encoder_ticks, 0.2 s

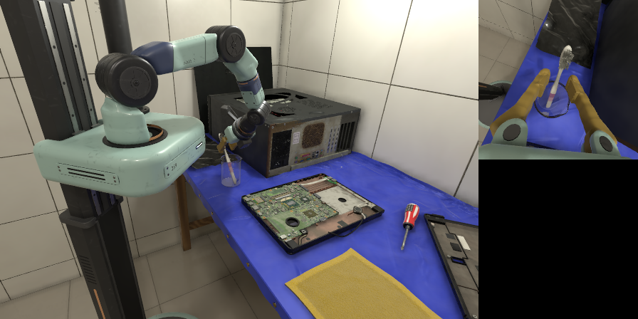R joints -57 68 86 71 49 34, 109 375 890, -57 44 -69, 61 80 1, 30. Torso joints 800. Camera 386 -390 1235, -26 86 -44, 95 30 1
1395,2821,3029,2857,2608,2440,30,800

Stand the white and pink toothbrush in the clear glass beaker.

1394,2821,3029,2856,2608,2441,40,800
